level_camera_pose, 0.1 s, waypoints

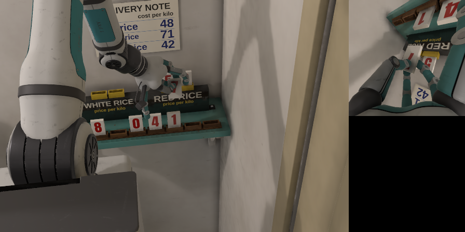R -38 738 1082, 57 72 40, -31 -26 91, 21, tips 0 3 141, 111 -36 130, 15 22 150, -16 22 150, -37 -12 146. Camera 898, -3 62 79, 100 5 0
R491684520557572540469474591021t500500500i500500500m500500500r500500500l500500500

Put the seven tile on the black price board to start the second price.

R483684520557572540469474591007t500504497m496491496r503492496l500499500
